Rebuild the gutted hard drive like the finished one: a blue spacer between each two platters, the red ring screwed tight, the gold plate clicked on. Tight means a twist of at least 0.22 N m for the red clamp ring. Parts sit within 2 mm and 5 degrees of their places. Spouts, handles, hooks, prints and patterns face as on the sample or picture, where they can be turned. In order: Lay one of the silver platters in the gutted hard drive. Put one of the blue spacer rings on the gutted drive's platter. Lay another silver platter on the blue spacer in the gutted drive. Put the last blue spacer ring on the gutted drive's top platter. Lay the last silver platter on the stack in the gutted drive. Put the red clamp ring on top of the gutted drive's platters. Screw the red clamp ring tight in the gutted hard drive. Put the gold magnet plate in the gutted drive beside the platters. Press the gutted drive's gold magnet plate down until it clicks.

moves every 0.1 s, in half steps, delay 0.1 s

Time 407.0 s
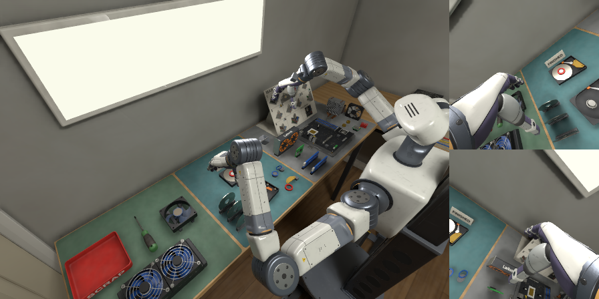C541 R559624472500600500435500576096t515488623i521606624m504606625r487607622l472604602e645612483 L492647381500600500565500424096t515512623i521394624m504394625r487393622l472396602e522651301

hold
R500498500 L500498500
R500492500e500492500 L500492500e500492500
R500482500e500482500 L500482500e500482500
R500472500e500472500 L500472500e501472498
R502466499e500466500 L500466500e501464498
R500458500e500460500 L500458500e499460502
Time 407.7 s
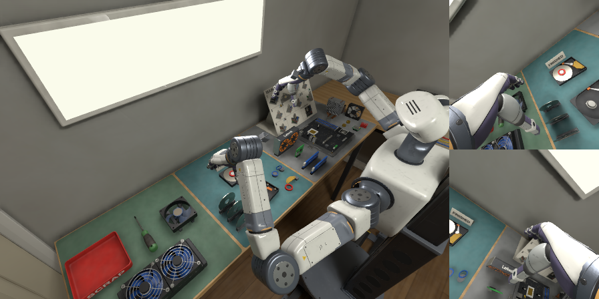C541 R559621472500600500435500576096t515488623i521606624m504606625r487607622l472604602e645608483 L492643381500600500565500424096t515512623i521394624m504394625r487393622l472396602e522648301

R500450500e499452498 L500450500e496458507
R500446500e499450496 L500446500e495456510
R500452500e499454498 L500452500e497458505
R500454500e499456498 L500454500e499458502
R500460500e500458500 L500460500e500458500
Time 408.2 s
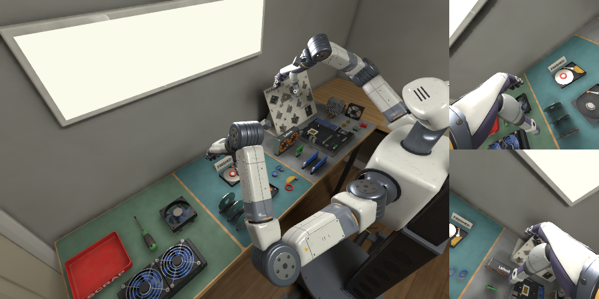C541 R560609472500600500435500576096t515488623i521606624m504606625r487607622l472604602e645597482 L492631381500600500565500424096t515512623i521394624m504394625r487393622l472396602e521638303

R500458500e500458500 L500458500e500458500
R500460500e501460502 L500460500e501458498
R500456500e500458500 L500456500e500456500
R500458500e500458500 L500458500e500458500
R500460500e500458500 L500460500e500460500
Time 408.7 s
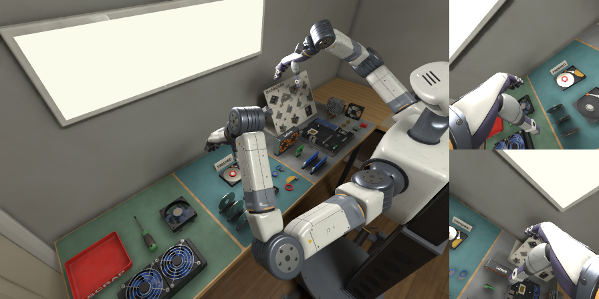C541 R560598472500600500435500576096t515488623i521606624m504606625r487607622l472604602e645586482 L492620381500600500565500424096t515512623i521394624m504394625r487393622l472396602e521627303

R500460500e501458502 L500460500e501458498
R500456500e500456500 L500456500e501454498
R500456500e500456500 L500456500e500456500
R500458500e500458500 L500458500e500458500
R500460500e501458502 L500460500e501458498
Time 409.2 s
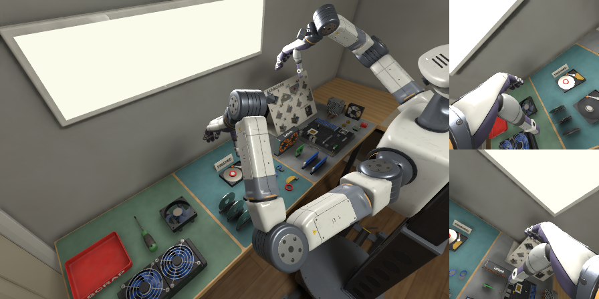C541 R560587472500600500435500576096t515488623i521606624m504606625r487607622l472604602e645575482 L492609381500600500565500424096t515512623i521394624m504394625r487393622l472396602e521616303

R500456500e500456500 L500456500e501454498
R500458500e500458500 L500456500e500456500
R500458500e500458500 L500458500e500458500
R500458500e500458500 L500458500e500458500
R500456500e500456500 L500456500e500458500
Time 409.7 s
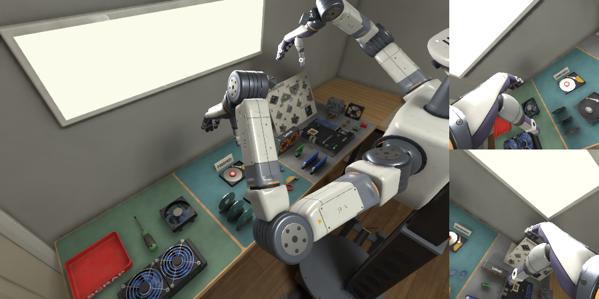C541 R560576472500600500435500576096t515488623i521606624m504606625r487607622l472604602e645564482 L492599381500600500565500424096t515512623i521394624m504394625r487393622l472396602e521605303

R500456500e500456500 L500456500e500456500
R500456500e500456500 L500458500e500456500
R500456500e500456500 L500456500e500456500
R500456500e500456500 L500456500e500456500
R500456500e500456500 L500454500e500456500
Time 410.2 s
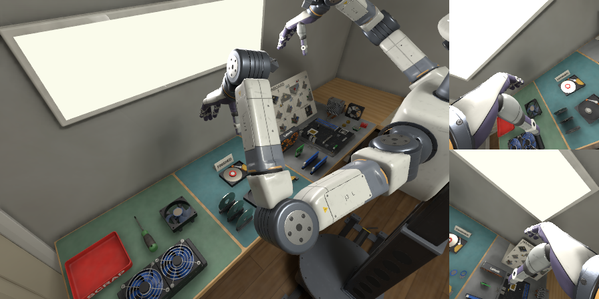C541 R560565472500600500435500576096t515488623i521606624m504606625r487607622l472604602e645553482 L492588381500600500565500424096t515512623i521394624m504394625r487393622l472396602e521594303

R500458500e500458500 L500458500e500456500
R500460500e500458500 L500458500e500458500
R500460500e501458502 L500460500e501458498
R500466500e501460504 L500466500e505454490
R500474500e501468504 L500474500e507460488
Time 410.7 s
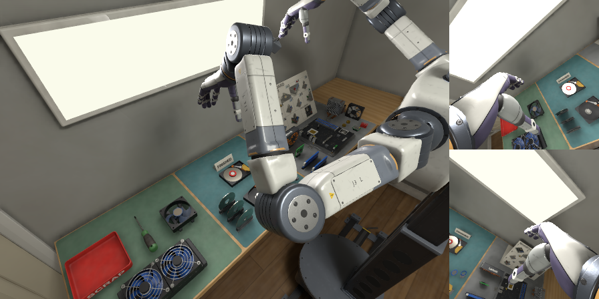C541 R560554472500600500435500576096t515488623i521606624m504606625r487607622l472604602e645542482 L492577381500600500565500424096t515512623i521394624m504394625r487393622l472396602e521583303

R500484500e501480502 L500484500e504474493
hold
hold
hold
L500498500 B500502501
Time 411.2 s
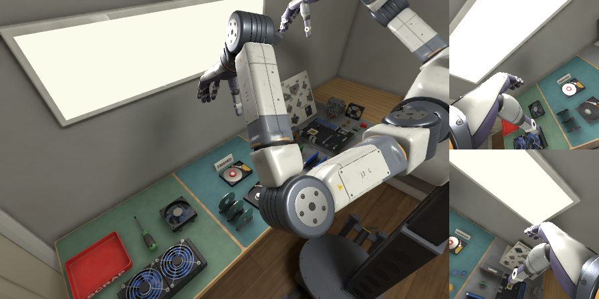C541 R560551472500600500435500576096t515488623i521606624m504606625r487607622l472604602e645538483 L492573381500600500565500424096t515512623i521394624m504394625r487393622l472396602e522577301

B500510505
B500521511
R494498493 B500533516
B500544522
B501553526
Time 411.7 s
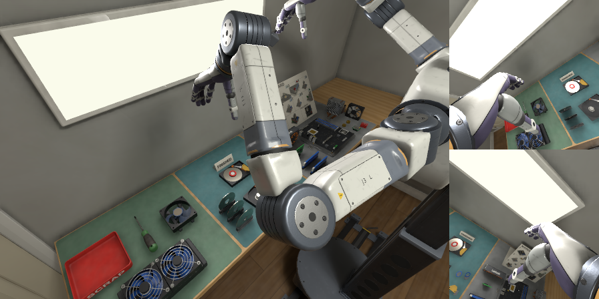C541 R552551465499600499433500574096t515488623i521606624m504606625r487607622l472604602e636538478 L488572373499600500567500425096t515512623i521394624m504394625r487393622l472396602e518578293

B502560530
B504565532
B506567533
B507567533
B508563532
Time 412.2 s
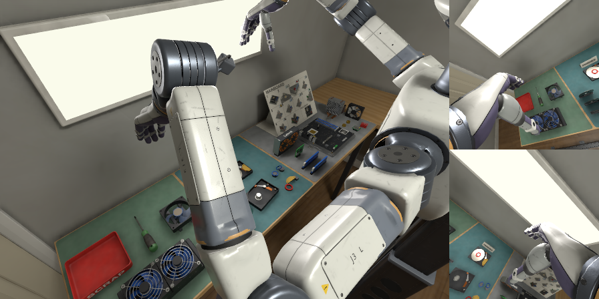C541 R516550433500600500425500567096t515488623i521606624m504606625r487607622l472604602e599538455 L462573334500600500574500433096t515512623i521394624m504394625r487393622l472396602e502578258

B509558530
B509552527
B508544523
B508534518
B506523512
